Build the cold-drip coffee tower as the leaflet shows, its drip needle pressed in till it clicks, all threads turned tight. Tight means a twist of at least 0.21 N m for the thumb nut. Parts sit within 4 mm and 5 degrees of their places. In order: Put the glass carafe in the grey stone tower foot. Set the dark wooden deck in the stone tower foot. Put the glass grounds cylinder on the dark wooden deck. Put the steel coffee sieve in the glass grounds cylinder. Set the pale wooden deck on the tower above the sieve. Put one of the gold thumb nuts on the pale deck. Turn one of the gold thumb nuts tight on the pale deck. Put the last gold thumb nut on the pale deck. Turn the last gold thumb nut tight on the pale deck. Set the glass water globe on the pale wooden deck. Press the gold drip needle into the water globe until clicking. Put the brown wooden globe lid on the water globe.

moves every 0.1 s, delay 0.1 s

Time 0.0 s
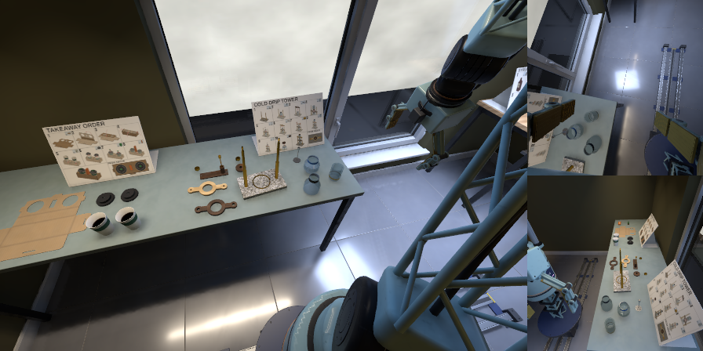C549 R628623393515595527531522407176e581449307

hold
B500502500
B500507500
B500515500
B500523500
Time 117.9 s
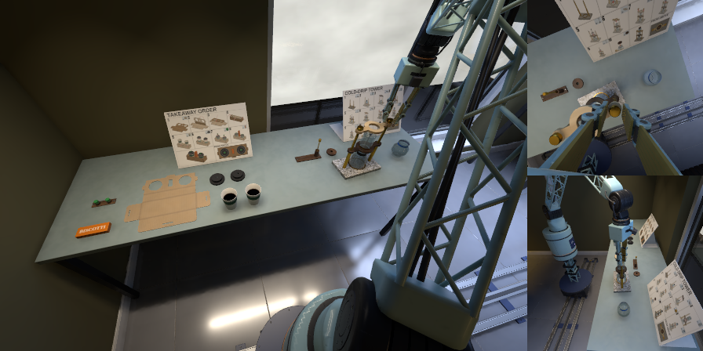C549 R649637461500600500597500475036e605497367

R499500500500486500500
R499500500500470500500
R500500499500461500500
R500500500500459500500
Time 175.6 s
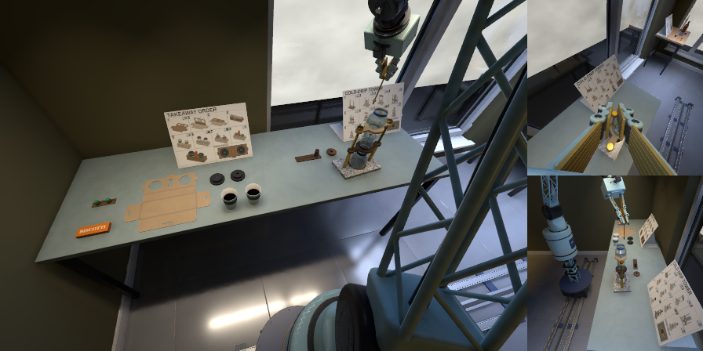C549 R621584456546576546571501429012e563453322

R523508493
R510513496
R502510498
R500505500
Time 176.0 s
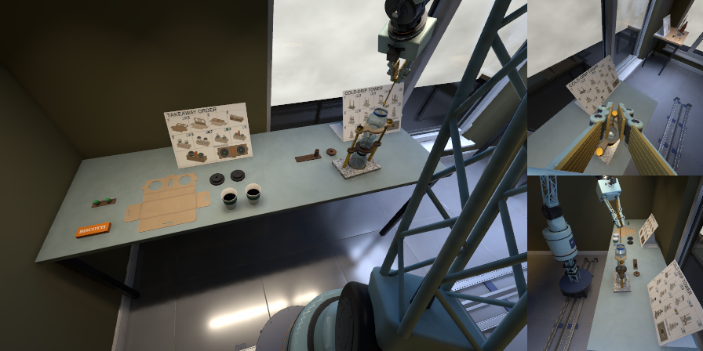C549 R629587453546576547571501429012e567453321

R500501500
hold
hold
hold
R500506500500501500500
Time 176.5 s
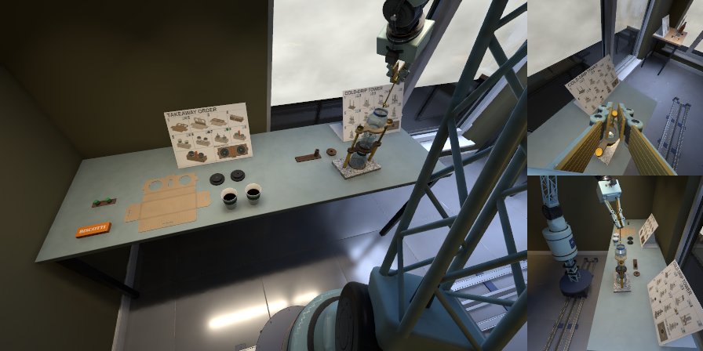C549 R629587453547575546570500429012e567453322

R500514500
R500523500
R500529500
R500532500
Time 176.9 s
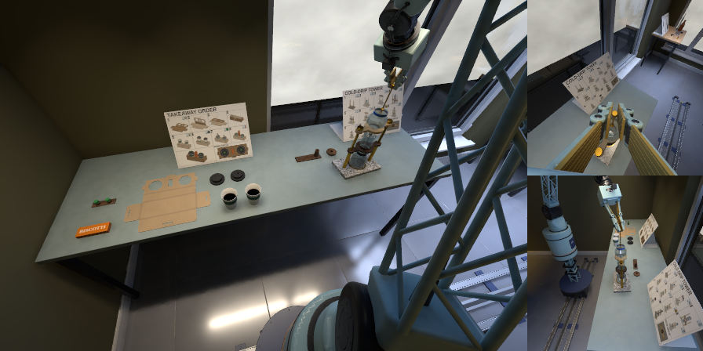C549 R629594453547575546570500428012e568455325

R500533500
R500532500
R500529499
R500524499
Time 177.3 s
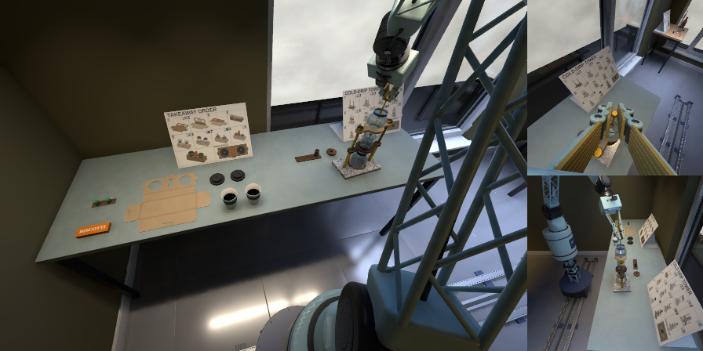C549 R629608453547575546570500428012e570459333

R499516500
R499511500
R500508499
R500504499
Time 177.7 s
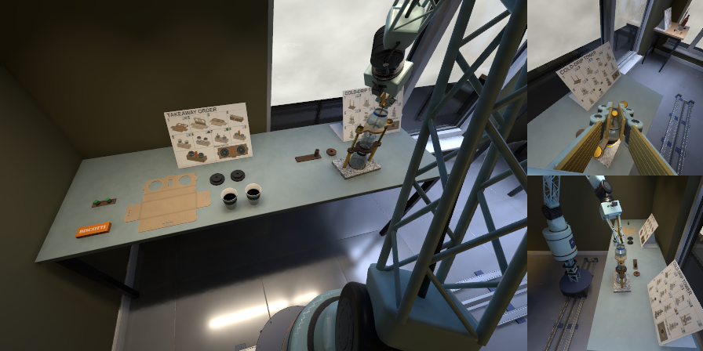C549 R629614453547575546570500428012e571462337

R500502499
R500501500
hold
hold
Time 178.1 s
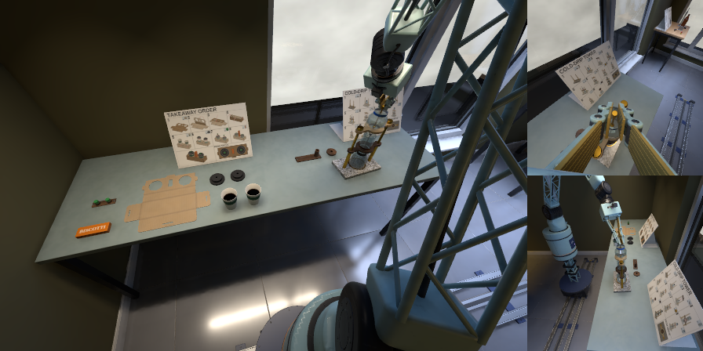C549 R629615453547575546570500428012e571463338

hold
R500503500
R500505500
R500506500
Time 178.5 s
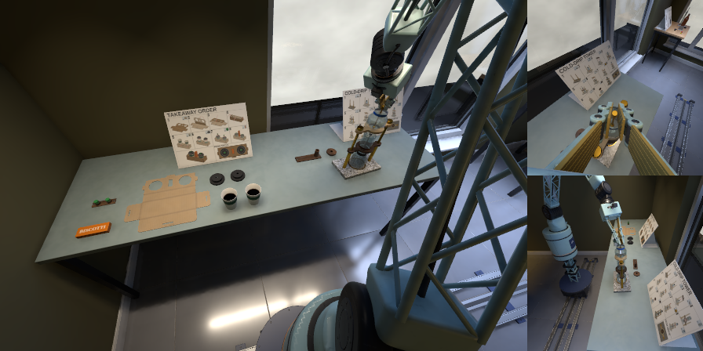C549 R629616453547575546570500428012e571463339

R500507500
R500508500
R500510500
hold
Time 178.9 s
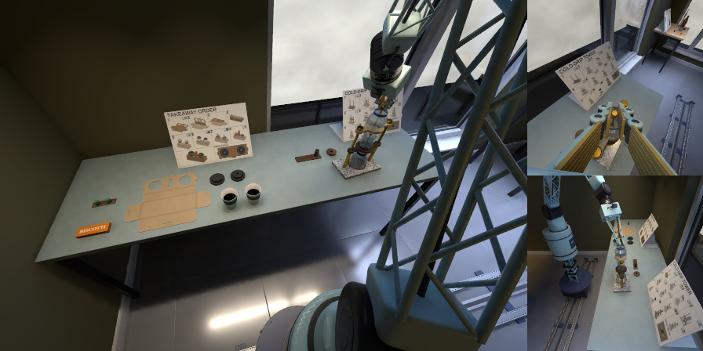C549 R629616453548575547570500428012e571463339

hold
R500507500
R500504500
R500501500
R500499500
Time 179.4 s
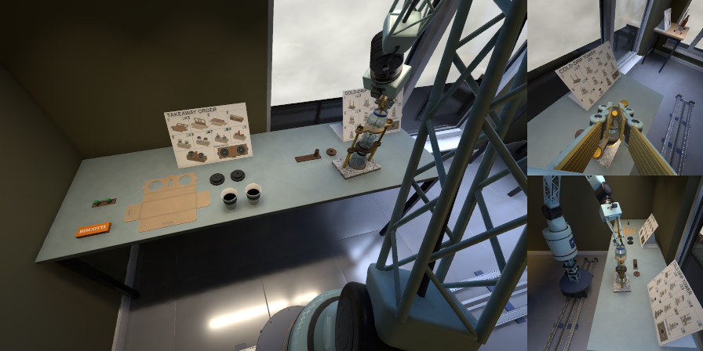C549 R629616453548575546570500428012e571463339

R500497500
R500496500
R500495499
hold
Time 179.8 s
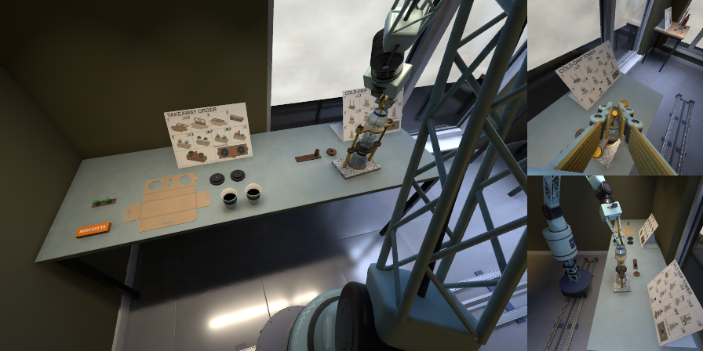C549 R629615453547575546570500428012e571463339

hold
hold
hold
R499500500
R499502500
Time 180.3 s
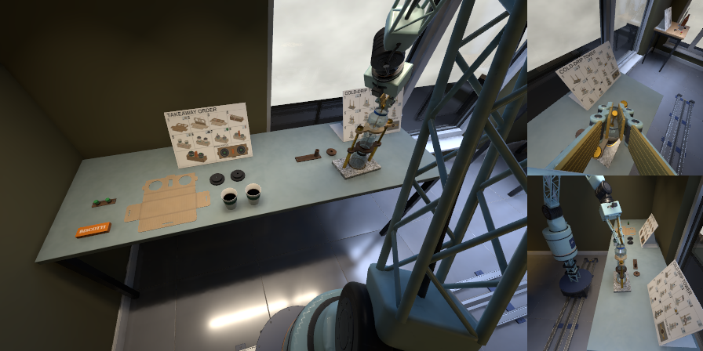C549 R629615453547575546570500428012e571462338

R500503500
R500503500
hold
R500500500
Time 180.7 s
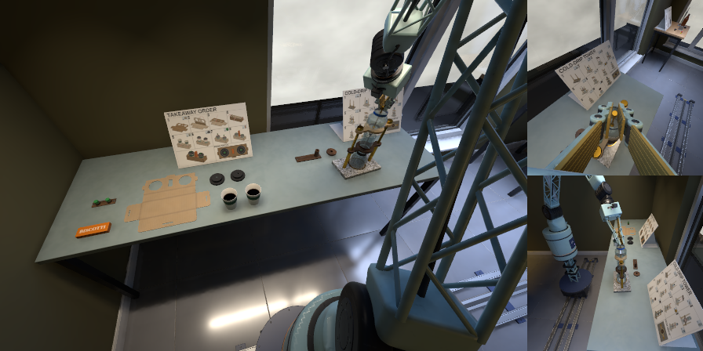C549 R629616453547575546570500428012e571463339

hold
hold
R500500499500500500518
hold
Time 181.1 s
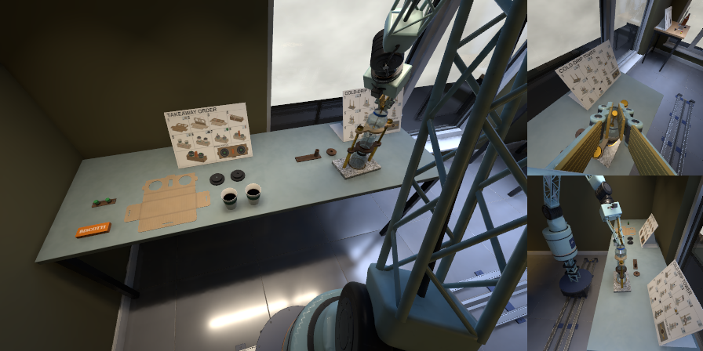C549 R629616453547575546570500428012e571463339

hold
hold
hold
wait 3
R493489495
